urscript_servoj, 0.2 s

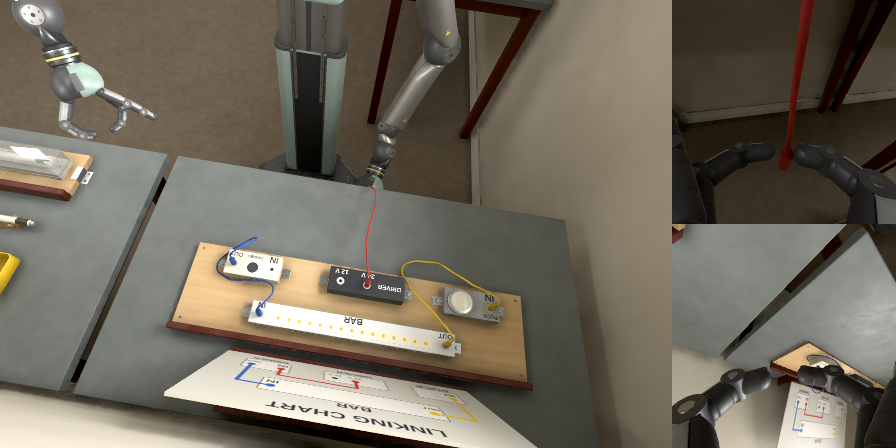R joints 91 91 -101 125 -48 -5 -15, 477 -347 1063, 44 31 -84, -69 72 -10, 22, tips 0 -21 129, 23 103 129, 0 19 131, -23 103 129. L joints -15 29 -52 64 36 17 129, 351 239 660, 86 -23 -45, -26 -97 0, 16, tips 0 18 129, 23 -100 131, 0 -16 131, -23 -102 129. Torso joints 863. Base. Camera 937 195 1722, -46 -2 -89, -16 99 6
servoj([1.5797, 1.5819, -1.7704, 2.1869, -0.8385, -0.0814, -0.2564]) # right
rq_move(210) # right
set_thumb([0.000, -0.021, 0.129]) # right
set_index([0.023, 0.103, 0.129]) # right
set_middle([0.000, 0.019, 0.131]) # right
set_ring([-0.023, 0.103, 0.129]) # right
servoj([-0.2686, 0.5084, -0.9007, 1.1180, 0.6285, 0.3049, 2.2551]) # left
rq_move(223) # left
set_thumb([0.000, 0.018, 0.129]) # left
set_index([0.023, -0.100, 0.131]) # left
set_middle([0.000, -0.016, 0.131]) # left
set_ring([-0.023, -0.102, 0.129]) # left
set_torso([0.863])
set_base([0.000, 0.000, 0.0000])

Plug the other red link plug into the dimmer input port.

rq_move(209) # right
set_ring([-0.023, 0.102, 0.129]) # right
rq_move(238) # left
set_thumb([0.000, 0.015, 0.129]) # left
set_index([0.023, -0.102, 0.129]) # left
set_middle([0.000, -0.011, 0.131]) # left
set_base([0.000, 0.000, -0.0002])
